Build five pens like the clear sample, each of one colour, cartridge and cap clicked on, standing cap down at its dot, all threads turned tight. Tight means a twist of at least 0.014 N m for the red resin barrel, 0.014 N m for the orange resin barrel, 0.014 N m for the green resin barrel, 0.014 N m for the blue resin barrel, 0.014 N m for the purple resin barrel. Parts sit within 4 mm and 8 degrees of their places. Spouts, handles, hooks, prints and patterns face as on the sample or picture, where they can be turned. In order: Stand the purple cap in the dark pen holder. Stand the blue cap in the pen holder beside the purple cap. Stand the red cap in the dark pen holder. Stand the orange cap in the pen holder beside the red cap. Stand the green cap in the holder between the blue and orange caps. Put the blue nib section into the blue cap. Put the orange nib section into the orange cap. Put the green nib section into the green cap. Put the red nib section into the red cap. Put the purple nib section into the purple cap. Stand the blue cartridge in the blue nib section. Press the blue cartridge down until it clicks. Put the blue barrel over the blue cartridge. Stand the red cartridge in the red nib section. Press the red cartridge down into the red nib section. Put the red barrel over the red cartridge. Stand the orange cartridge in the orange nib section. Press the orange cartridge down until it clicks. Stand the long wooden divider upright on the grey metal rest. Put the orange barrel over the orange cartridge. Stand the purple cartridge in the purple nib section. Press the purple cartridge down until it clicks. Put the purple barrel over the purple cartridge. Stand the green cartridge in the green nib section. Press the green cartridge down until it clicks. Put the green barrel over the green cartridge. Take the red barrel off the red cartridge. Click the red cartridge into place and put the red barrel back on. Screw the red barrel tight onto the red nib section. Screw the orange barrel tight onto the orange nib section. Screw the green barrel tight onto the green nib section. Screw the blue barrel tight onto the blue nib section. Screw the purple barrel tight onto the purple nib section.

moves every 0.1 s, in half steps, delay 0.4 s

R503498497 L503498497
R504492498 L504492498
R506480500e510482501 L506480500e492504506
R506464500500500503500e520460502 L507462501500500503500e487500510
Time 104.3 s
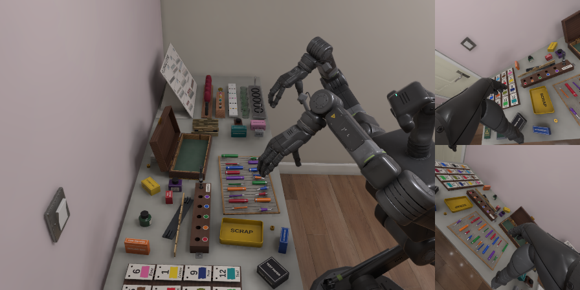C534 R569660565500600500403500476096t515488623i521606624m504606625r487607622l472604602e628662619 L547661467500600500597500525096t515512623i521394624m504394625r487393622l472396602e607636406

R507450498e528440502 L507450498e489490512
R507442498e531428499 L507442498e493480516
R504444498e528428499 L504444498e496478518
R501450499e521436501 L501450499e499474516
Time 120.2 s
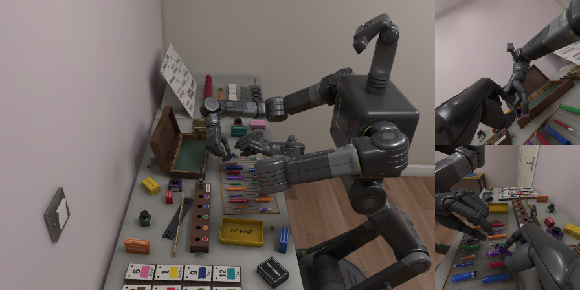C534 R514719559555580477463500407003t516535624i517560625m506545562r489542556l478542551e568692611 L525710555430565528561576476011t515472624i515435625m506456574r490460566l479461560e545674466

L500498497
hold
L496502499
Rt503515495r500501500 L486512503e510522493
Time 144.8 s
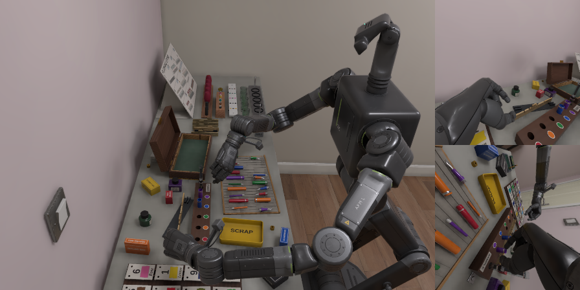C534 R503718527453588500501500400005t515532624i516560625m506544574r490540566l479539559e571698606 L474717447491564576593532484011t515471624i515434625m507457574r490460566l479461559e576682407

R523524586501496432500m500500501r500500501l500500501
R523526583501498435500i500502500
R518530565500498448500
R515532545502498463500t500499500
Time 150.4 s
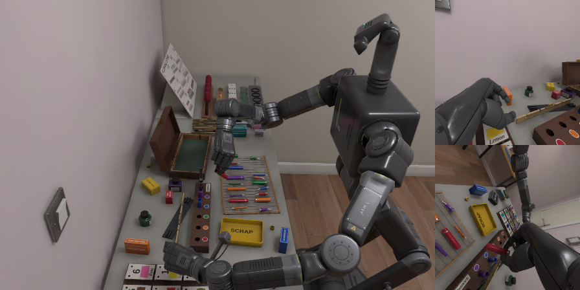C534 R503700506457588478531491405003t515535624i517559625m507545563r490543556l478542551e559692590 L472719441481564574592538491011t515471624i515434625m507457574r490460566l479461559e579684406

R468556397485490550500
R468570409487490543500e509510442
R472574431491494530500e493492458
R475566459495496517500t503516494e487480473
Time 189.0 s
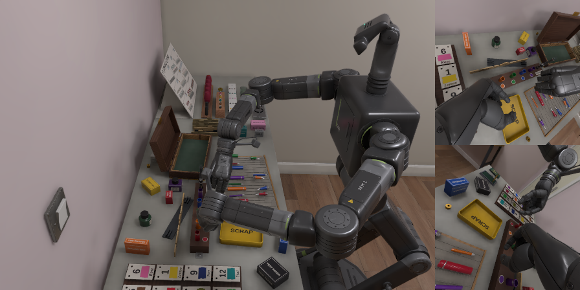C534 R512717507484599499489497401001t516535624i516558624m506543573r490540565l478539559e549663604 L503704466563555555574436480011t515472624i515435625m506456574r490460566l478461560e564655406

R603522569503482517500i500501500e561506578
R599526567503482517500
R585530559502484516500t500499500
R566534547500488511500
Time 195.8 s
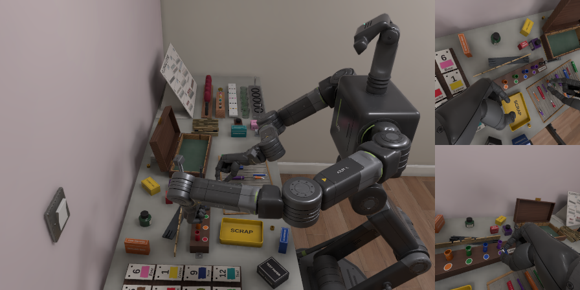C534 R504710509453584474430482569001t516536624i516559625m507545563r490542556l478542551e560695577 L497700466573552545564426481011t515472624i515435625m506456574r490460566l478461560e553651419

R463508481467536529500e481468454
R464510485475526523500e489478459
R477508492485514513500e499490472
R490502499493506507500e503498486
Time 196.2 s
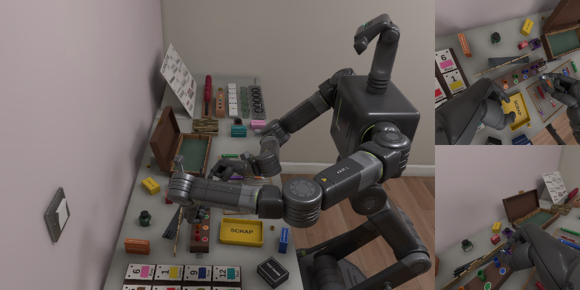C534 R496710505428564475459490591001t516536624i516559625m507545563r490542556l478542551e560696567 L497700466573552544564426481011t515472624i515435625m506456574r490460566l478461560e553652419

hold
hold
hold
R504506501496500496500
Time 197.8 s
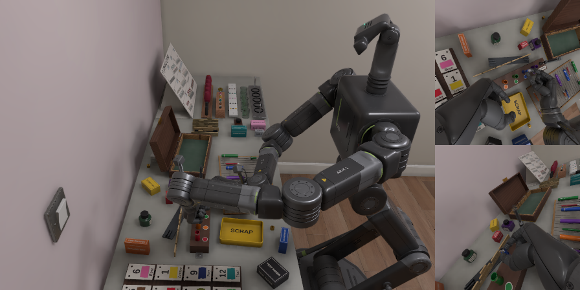C534 R489723502417551477475504597001t516536624i516559625m507545563r490542556l478542551e563697560 L497700466573552545564426481011t515472624i515435625m506456574r490460566l478461560e553651419

hold
hold
hold
hold
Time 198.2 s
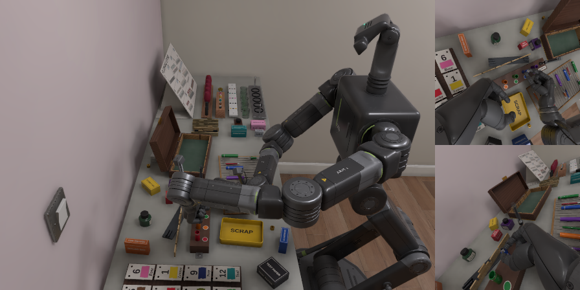C534 R489724502417551477475504597001t516536624i516559625m507545563r490542556l478542551e563697560 L497700466573552545564426481011t515472624i515435625m506456574r490460566l478461560e553651419

R503496503
hold
hold
hold
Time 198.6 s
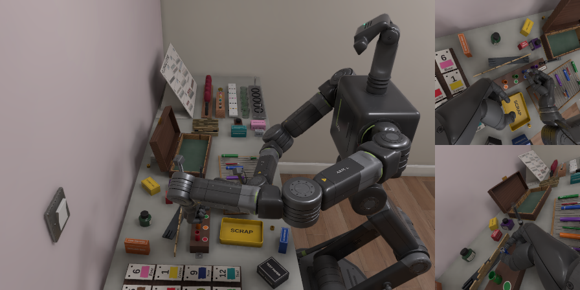C534 R489724502417551477475504597001t517536624i516559625m507545563r490543556l478542551e563697560 L497700466573552545564426481011t515472624i515435625m506456574r490460566l478461560e553651419

Rt501508497i501492497
Rt499500500i500499500
Rt500499500i500501500
Rt501499500i500502500
Rt501499500i500502500
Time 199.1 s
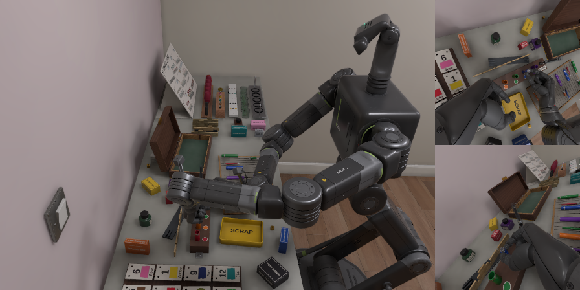C534 R489724502417551477475504597002t517536624i516559625m507545563r490543556l478542551e563697560 L497700466573552545564426481011t515472624i515435625m506456574r490460566l478461560e553651419

Rt501498500i500503500
Rt500496500i500504500
Rt499496500i499503500m500500502r500499502l500499501
Rt499496500i499501500m500499506r500497503l501498505
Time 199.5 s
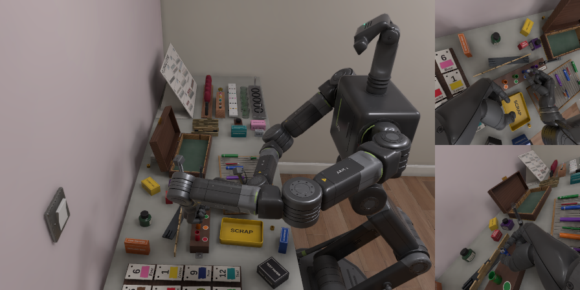C534 R489724502417551477475504597005t517534624i516561625m507545563r490543556l478542551e563697560 L497700466573552545564426481011t515472624i515435625m506456574r490460566l478461560e553651419

Rt499498500i499500500r500498506l500499503
R503496503t499499500m500497505l501498504
R503492503m500499504r500500503l501498503e493494502
R506486503m499500505r500500502l501498503e492492503
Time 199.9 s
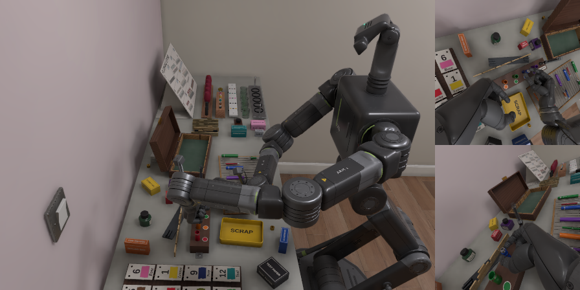C534 R489723502417551477475504597011t516529624i516565625m507545565r490541558l478541552e563697560 L497700466573552545564426481011t515472624i515435625m506456574r490460566l478461560e553651419

R509480503r500500502l500500502
R514472505m500500502r500500502l500500502
R520462508m500500502r500500502
R517464508r500500502
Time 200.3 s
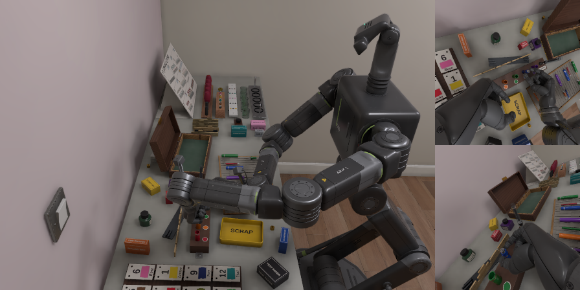C534 R490722502417551477475504597011t515529624i515565625m507543571r490540563l479538557e562697561 L497700466573552545564426481011t515472624i515435625m506456574r490460566l478461560e553652419

R511478505l500501501
R503492503
hold
hold
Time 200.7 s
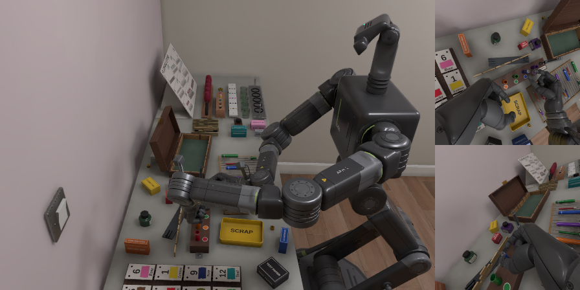C534 R493716503417551477475504597011t515529624i515565625m506543574r490540565l479538559e561696563 L497700466573552545564426481011t515472624i515435625m506456574r490460566l478461560e553651419

R504486501504494493500 Lt500498500i500503500
R504474501510488484500e476472513 Li501503499
R499466501516480471500e458444521 Lt501493499i501508498m500500498r500499498l501499498
R490468502519472460500e447424524 Lt501500500i500501500m499500500r501500500l501500500
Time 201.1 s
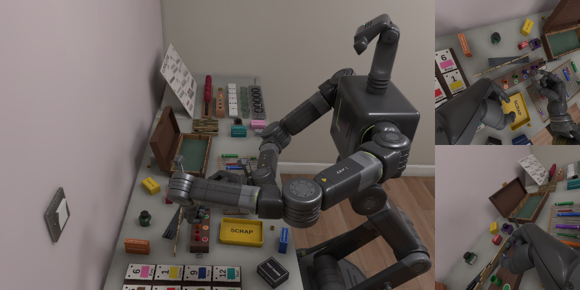C534 R493716503417551477475504597011t515529624i515565625m506543574r490540566l479539560e561696563 L497700466573552545564426481011t515472624i515435625m506456574r490460566l478461560e553651419

R482470499519466454500e450422527 Lt500497500i500503500r500500499l501500500
R477472498519460452500e457424525 Lt500501501i500498501m500500501r500500501
R476472496516456452500e467434523 Lt500498500i500502500
R476474496510452455500e475444520 Lt500501500i500498500
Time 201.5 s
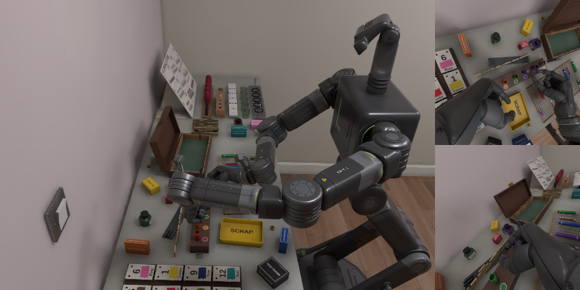C534 R493711503430567473464500593011t515529624i515565625m506543574r490540566l479539560e555687567 L497700466573552545564426481004t515468624i516440624m506456573r490459565l479461559e553651419

R473478496505450457500
R472478495501446462500
R469480495494444466500
R469480495488442472500 L504498504
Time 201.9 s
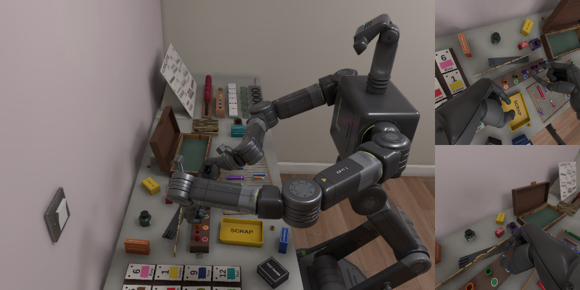C534 R489707501465587466439506579011t515528624i515565625m506543574r490540566l479539560e547674571 L497700466573552545564426481004t515468624i516440625m506456574r490460566l479461559e553652419

R466482495481440479500 L510492515502506504500
R467482494477440486500 L519488532504514510500
R467486494470442496500 L531492560509526517500
R469486495465446505500 L544504584512536522500e503506497
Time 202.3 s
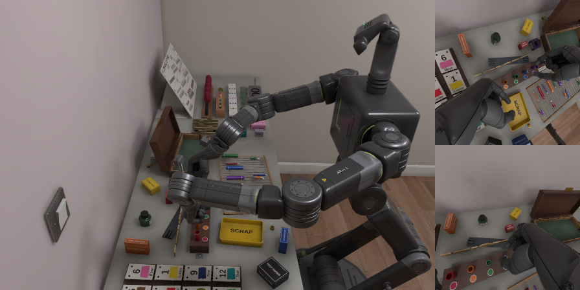C534 R484704500501590457418525552011t515528624i515565625m506543574r490540566l479539560e545668575 L497700466573552545564426481006t515469624i516438625m506456574r490460566l479461559e553651419

R467488496462450516500 L553512601515542528500
R467486496459456525500 L557516605515544531500
R470488494458466535500 L559520606515546531500
R473490493460476539500 L557522605516544529500
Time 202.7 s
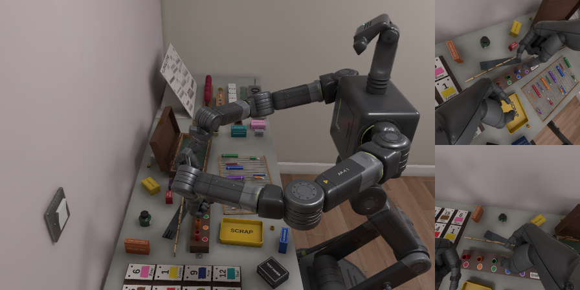C534 R478701497525581446407535510011t515528624i515565625m506543574r490540566l479539560e545668576 L502700476574557536567434467006t515469624i516438625m506456574r490460566l479461559e554652418

R480492495468484536500 L559526606516544529500e486524529
R487494499478492526500 L557528605516544529500e485524533
R494496500488498516500 L559526603516546529500e482524541
L559530603516544529500e483530547
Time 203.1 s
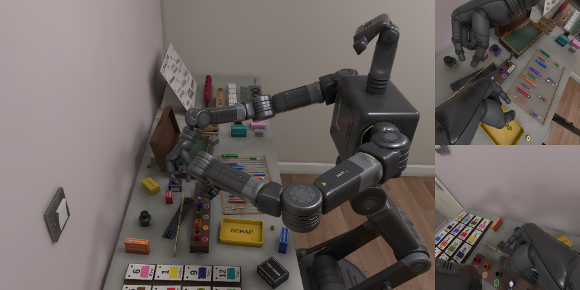C534 R471698495525569432403514479011t515528624i515565625m506543574r490540566l479539560e548675578 L513704496569569520565452441006t515469624i516438625m506456574r490460566l479461559e553656420

R503496500499500501500 L560530602516544529500e483530550
L559534601516544529500e483532556
L557534599515542528500
L557536599516542529500
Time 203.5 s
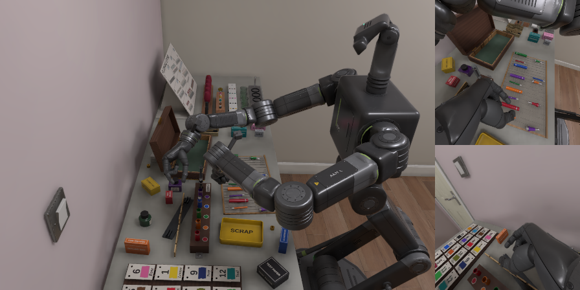C534 R469697495519564426403499475011t515528624i515565625m506543574r490540566l479539560e550679578 L523710516559581508550472418006t515469624i516438625m506456574r490460566l479461559e550661427

L557540596515542528500
L556542589515540528500
L544540573512532522500
R501498501 L532536550509522517500
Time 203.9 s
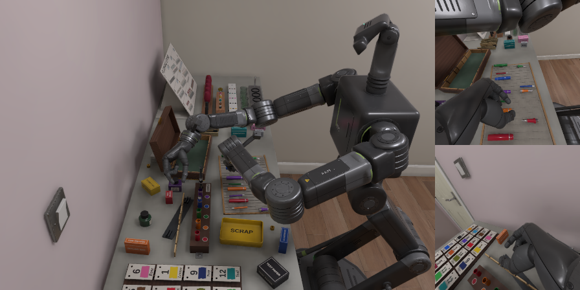C534 R469697494519564426403500475011t515528624i515565625m506543574r490540566l479539560e550679578 L534718535543590501527488405006t515469624i516438625m506456574r490460566l479461559e547667439

L516522527504512510500
L507508507
Le497494503
L501498499
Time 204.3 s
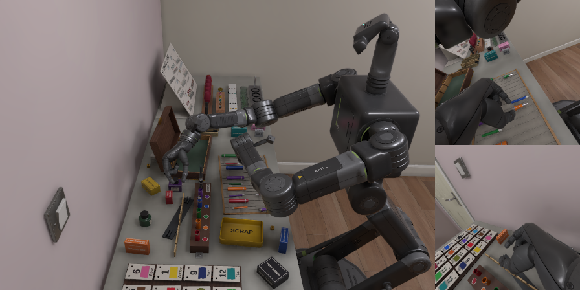C534 R469697495519564426403500475011t515528624i515565625m506543574r490540566l479539560e550679578 L542727550529596501505499400006t515469624i516438625m506456574r490460566l479461559e546674451

hold
hold
hold
hold
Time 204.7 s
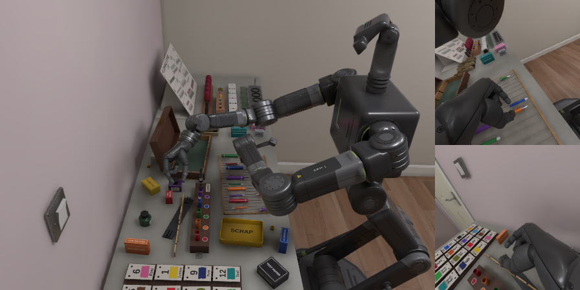C534 R469697495519564426403500475011t515528624i515565625m506543574r490540566l479539560e550679578 L542728551527596501504500400006t515469624i516438625m506456574r490460566l479461559e546674452

R504498498
R506498497
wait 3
L503516497
L501534496500498497500
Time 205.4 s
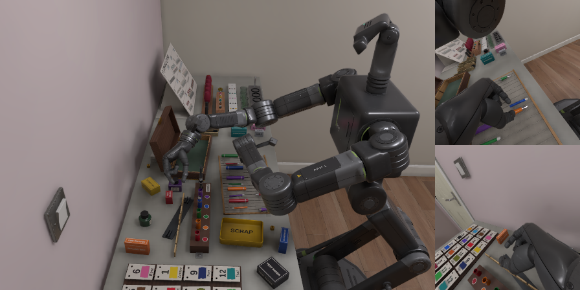C534 R469697494519564426403500475011t515528624i515565625m506543574r490540566l479539560e550679578 L543728551527596501504500400006t515469624i516438625m506456574r490460566l479461559e546674452

L501542496
L501534499501498499500
L503524500
L503518500
hold
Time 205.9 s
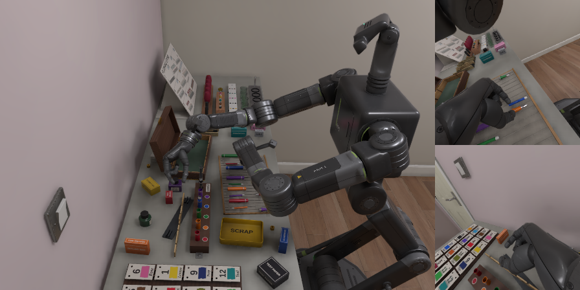C534 R469697494519564426403500475011t515528624i515565625m506543574r490540566l479539560e550679578 L542732551528596501505500400006t515469624i516438625m506456574r490460566l479461559e548677452

hold
hold
hold
hold
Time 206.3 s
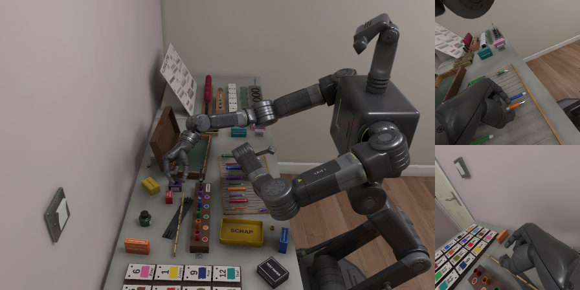C534 R469697494519564426403500475011t515528624i515565625m506543574r490540566l479539560e550679578 L543737551528596502505500400006t515469624i516438625m506456574r490460566l479461559e549680452

L501498499
hold
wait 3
Lt500499500i500499500
Lt500495500i500503500
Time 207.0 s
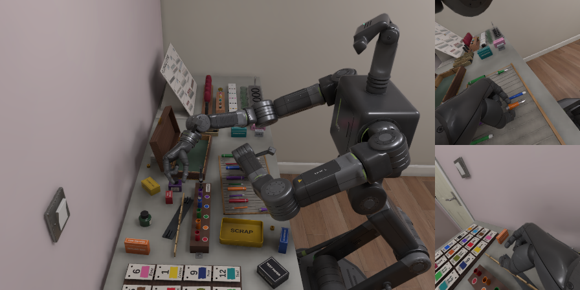C534 R469697494519564426403500475011t515528624i515565625m506543574r490540566l479539560e550679578 L542737551528596502505500400006t515469624i516438625m506456574r490460566l479461559e549679452

hold
hold
Lt500498500i500501500
Lt501492498i501507498m500500498r500500498l500500499
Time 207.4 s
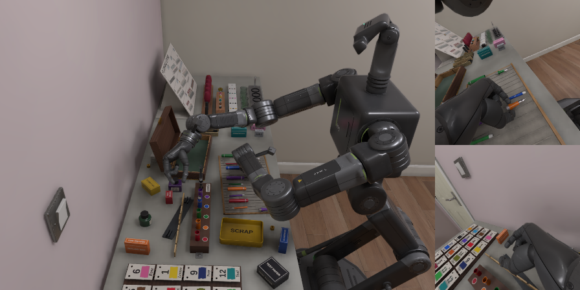C534 R469697494519564426403500475011t515528624i515565625m506543574r490540566l479539560e550679578 L542737551528596502505500400006t515469624i516438625m506456574r490460566l479461559e549679452

Lt501486495i502513495m500500497r500500497l500500497
Lt501484494i502516494m500500497
Lt501484494i502516494m500500497r500500497
Lm500500497r500500497l501499498
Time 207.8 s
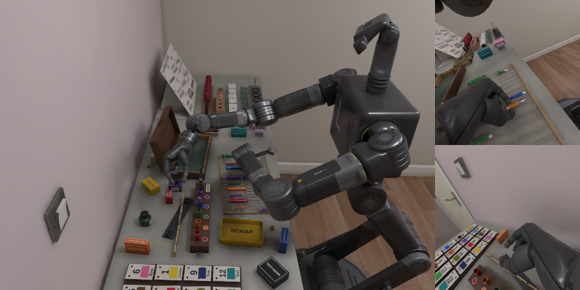C534 R469697494519564426403500475011t515528624i515565625m506543574r490540566l479539560e550679578 L542737551528596502505500400003t515466625i516439625m506456574r490460566l479461559e549679452

Lm500500497l501499498
Lm500500497r500500497l501499498
Lm500500497l500500498
Lm500500497r500499497l500500498
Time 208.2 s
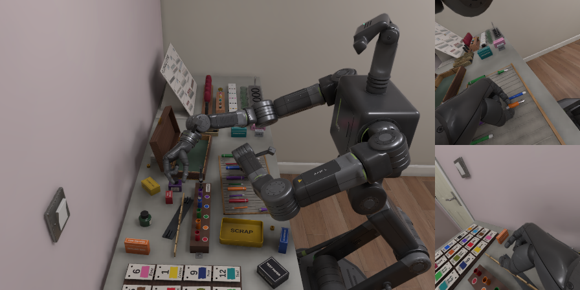C534 R469697494519564426403500475011t515528624i515565625m506543574r490540566l479539560e550679578 L542737551528596502505500400000t515464624i516441625m506456570r490460562l479461556e549679452

L500492497
L498476493503500503500m500500497r500499498l500499498
L491454480509502505500
L479436455519506512500m500499498r499499498
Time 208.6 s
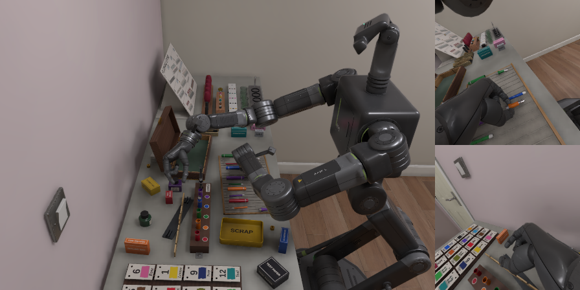C534 R469697494519564426403500475011t515528624i515565625m506543574r490540566l479539560e550679578 L542737551528596502505500400001t515464624i516441625m507456566r490460559l479460553e549679452

L466430429529510519500e518482406
R501498499 L456436410535510528500
L450446402535510533500
L448456398533506540500
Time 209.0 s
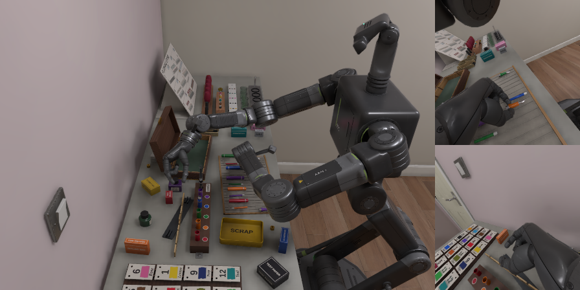C534 R469697495519564426403500475011t515528624i515565625m506543574r490540566l479539560e550679578 L540730547524597507503506400001t515464624i516441625m507456563r490459557l479459552e549677446

L448464401529504545500
L447470399525502549500
L446474401520500555500
L446478401514496558500e569500431
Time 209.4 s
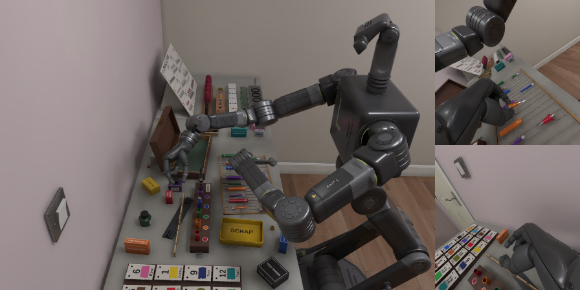C534 R469697494519564426403500475011t515528624i515565625m506543574r490540566l479539560e550679578 L530719529504596528493528404001t515464624i516441625m507455563r490458556l478459551e558677424

L446482404508494561500e567498439
L443486404503494564500e563500449
L440490406496492565500
L436492408489490567500
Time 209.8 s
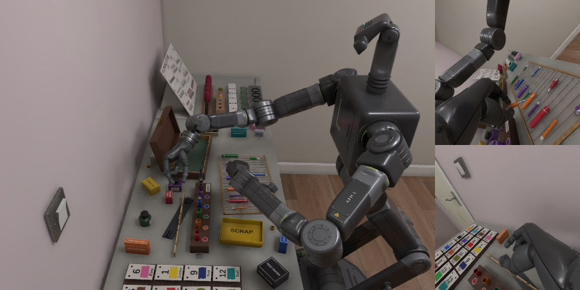C534 R469697494519564426403500475011t515528624i515565625m506543574r490540566l479539560e550679578 L518713510470586541481537409001t515464624i516441625m507455563r490458556l478459551e572678408

L437496412483490564500
L438502421480492561500
L439506433480492553500
L447512454482494539500
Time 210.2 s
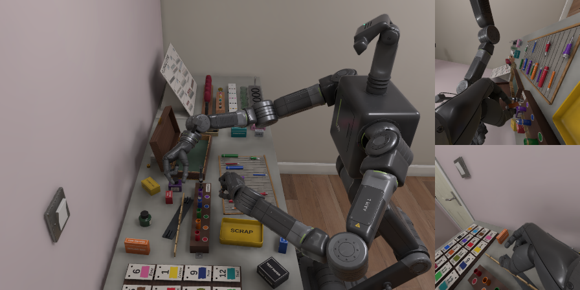C534 R469697494519564426403500475011t515528624i515565625m506543574r490540566l479539560e550679578 L504710490435566538472526407001t515464624i516441625m507455563r490458556l478459551e584678399

L460512475489496523500
L480508492495498511500
L494500500
hold
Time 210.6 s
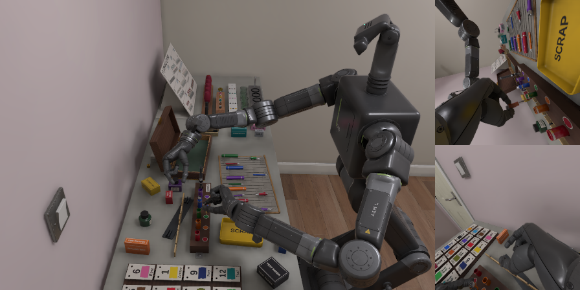C534 R469697494519564426403500475011t515528624i515565625m506543574r490540566l479539560e550679578 L491711476414543527472504404001t515464624i516441625m507455563r490458556l478459551e589683398

hold
hold
hold
hold
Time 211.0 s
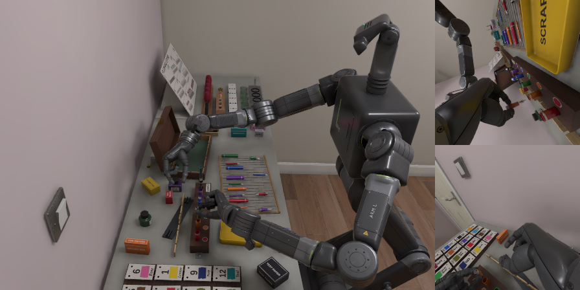C534 R469697494519564426403500475011t515528624i515565625m506543574r490540566l479539560e550679578 L488712475411539525473500404001t515464624i516441625m507455563r490458556l478459551e589684400

L502496504
hold
hold
L503498503
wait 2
L504502501499500499500
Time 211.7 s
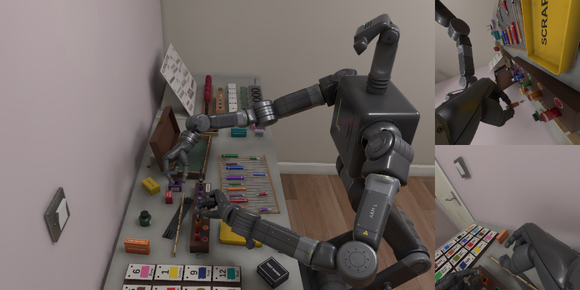C534 R469697494519564426403500475011t515528624i515565625m506543574r490540566l479539560e550679578 L488712475411539525473500404001t515464624i516441625m507455563r490458556l478459551e588684400

L506510503496500499500
L506514503
L504516501497500500500e499500501
L504522501
L501528501t503485495r500499499l500499499
L503532503
